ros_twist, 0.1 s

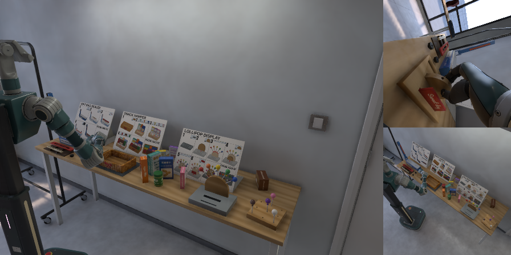R 570 -46 58, 59 14 -80, 9 97 24, 11, tips 15 32 124, 23 59 125, 6 59 125, -10 40 60, -21 40 54. Base. Camera -973 -1058 884, 92 17 -36, 18 -98 1

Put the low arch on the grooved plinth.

twist: {linear: {x: -0.023, y: -0.007, z: 0.113}, angular: {x: 0.00, y: 0.02, z: -0.09}}
gripper: {position: 0.000}
thumb: {thumb_x: 0.000, thumb_y: -0.011, thumb_z: 0.000}
index: {index_x: 0.000, index_y: 0.000, index_z: 0.000}
middle: {middle_x: 0.001, middle_y: 0.010, middle_z: 0.000}
ring: {ring_x: 0.000, ring_y: 0.000, ring_z: 0.000}
little: {little_x: 0.000, little_y: 0.000, little_z: 0.000}
cmd_vel: {linear: {x: 0.000, y: 0.000}, angular: {z: 0.00}}
